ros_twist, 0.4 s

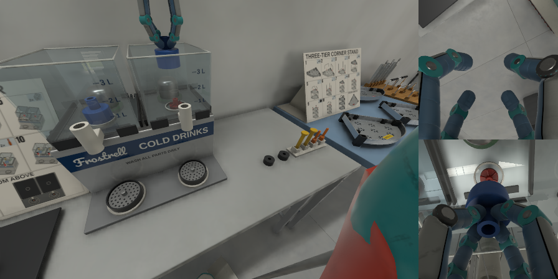R 485 -201 1074, 1 0 -100, -93 -37 -1, 13, tips 0 -12 123, 13 0 122, 0 14 123, -13 0 123. L 272 429 943, 1 0 -100, 0 -100 0, 45, tips 0 30 123, 29 0 123, 0 -29 123, -29 0 123. Base. Head -38 40. Camera 143 -52 1104, 60 -47 -64, -62 -79 0

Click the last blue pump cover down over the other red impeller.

right_twist: {linear: {x: 0.000, y: 0.002, z: -0.168}, angular: {x: 0.00, y: 0.00, z: 0.00}}
right_gripper: {position: 0.000}
right_thumb: {thumb_x: 0.000, thumb_y: -0.007, thumb_z: 0.006}
right_index: {index_x: 0.009, index_y: 0.000, index_z: 0.010}
right_middle: {middle_x: -0.003, middle_y: 0.009, middle_z: 0.010}
right_ring: {ring_x: -0.009, ring_y: 0.000, ring_z: 0.010}
left_twist: {linear: {x: 0.000, y: 0.000, z: 0.000}, angular: {x: 0.00, y: 0.00, z: 0.00}}
left_gripper: {position: 0.046}
left_thumb: {thumb_x: 0.000, thumb_y: 0.000, thumb_z: 0.000}
left_index: {index_x: 0.000, index_y: 0.000, index_z: 0.000}
left_middle: {middle_x: 0.000, middle_y: 0.000, middle_z: 0.000}
left_ring: {ring_x: 0.000, ring_y: 0.000, ring_z: 0.000}
cmd_vel: {linear: {x: 0.000, y: 0.000}, angular: {z: 0.000}}
head: {pan: 0.00, tilt: 0.00}
